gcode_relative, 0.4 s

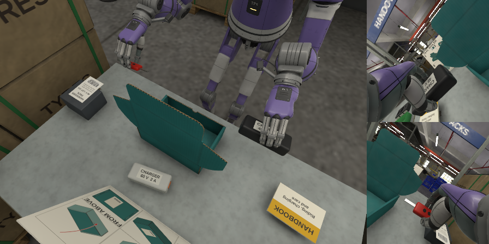R 482 -252 193, 43 6 -90, 90 6 43, 28, tips 16 26 124, 21 69 125, 4 69 125, -12 63 122. L 494 253 203, 38 27 -89, -91 -5 -40, 53, tips 15 -12 124, 21 -80 126, 4 -81 126, -12 -83 121. Base. Camera 844 188 702, -44 -26 -86, -54 84 2

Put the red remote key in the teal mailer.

T1 G91 G1 X0.0 Y0.0 Z0.0 A0.0 B0.0 C0.0 S13.0
T2 G91 G1 X0.0 Y0.0 Z0.0 A0.0 B0.0 C0.0 S38.5
M100 (base) 6.1 1.8 -0.6
